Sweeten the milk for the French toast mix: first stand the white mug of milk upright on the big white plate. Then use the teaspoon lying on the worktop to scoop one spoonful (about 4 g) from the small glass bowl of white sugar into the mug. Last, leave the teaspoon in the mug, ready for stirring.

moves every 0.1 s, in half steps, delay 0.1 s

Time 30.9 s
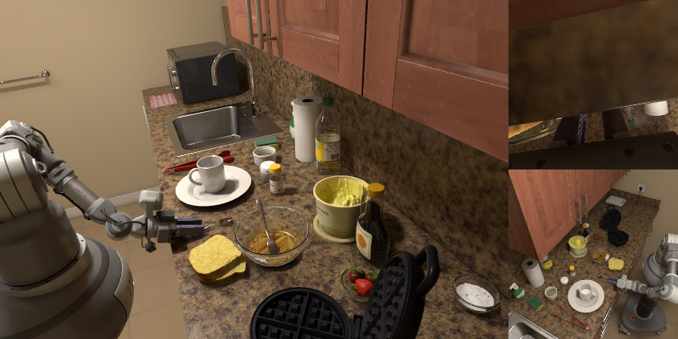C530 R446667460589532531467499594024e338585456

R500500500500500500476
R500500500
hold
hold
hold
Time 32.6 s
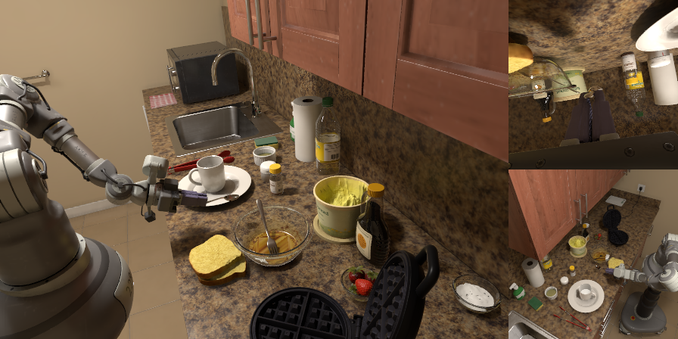C530 R455641460588541523474499597007e346557459

R581414489497520523500
R582420481497520523500
R583434472497520523500
R583452460497518523500
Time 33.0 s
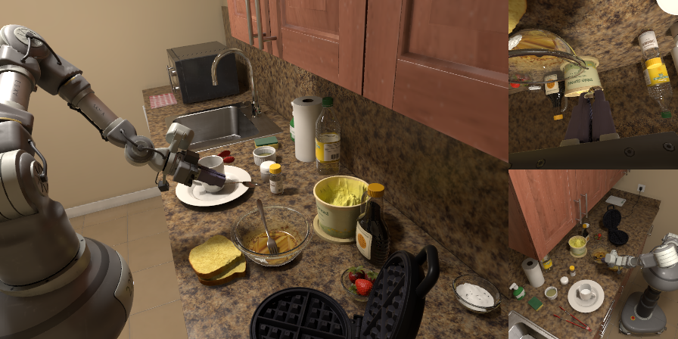C530 R470625457583555511488499599007e365531457

R584468448499518522500
R583486432499516522500
R584500422501516520500
R585512413501516520500
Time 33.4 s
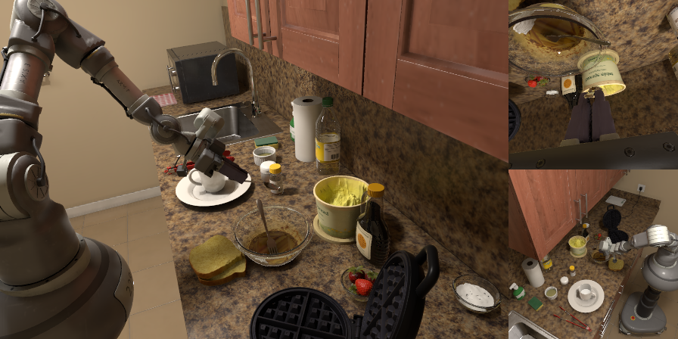C530 R486620446574567501499499600007e386516450

R584518410501516520500
R584518408503516520500
R584518410503514520500
R587518415502514518500
